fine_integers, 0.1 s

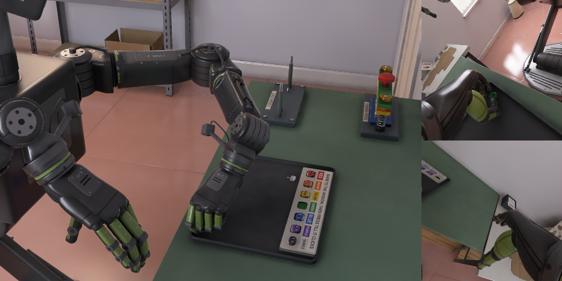R 383 -274 211, 0 0 -100, 100 0 0, 96, tips 15 -12 123, 21 106 124, 4 106 125, -13 107 122, -28 104 102. L 429 43 6, 0 -3 -100, 42 91 -2, 9, tips 18 -30 106, 18 -64 108, 6 -43 74, -10 -40 66, -21 -39 60. Base. Camera 745 -843 789, -28 81 -52, 94 33 0
38340,-27404,21133,22171,22195,21,9600,1495,-1204,12306,2111,10564,12424,395,10633,12532,-1254,10668,12163,-2815,10436,10223,42900,4302,617,6738,30634,-415,905,1770,-2973,10643,1771,-6408,10753,608,-4348,7422,-983,-4017,6622,-2143,-3911,6005,0,0,0

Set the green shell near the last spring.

38390,-27415,21106,22165,22192,32,9600,1492,-1200,12307,2112,10562,12425,393,10631,12533,-1256,10666,12164,-2816,10434,10224,42966,4324,309,6746,30640,-406,910,1773,-2964,10644,1764,-6407,10754,568,-4361,7371,-985,-4020,6626,-2103,-3987,5971,-7,-6,0
